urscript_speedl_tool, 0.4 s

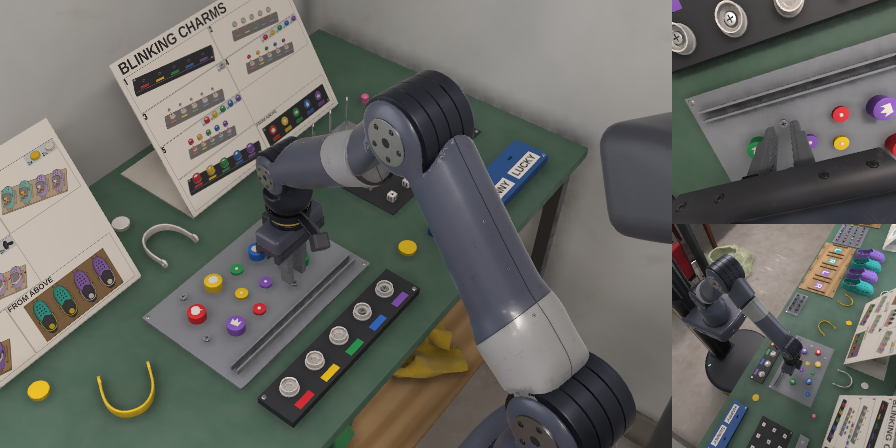R -69 1032 907, 1 100 -1, -62 0 -79, 19. Base. Camera 1874, 0 71 70, 100 0 0

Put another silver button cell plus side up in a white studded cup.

speedl(in_tool([-0.002, -0.002, 0.047, 0.00, 0.00, 0.00]), a=5)
rq_move(212)
set_base([0.000, 0.000, 0.000])
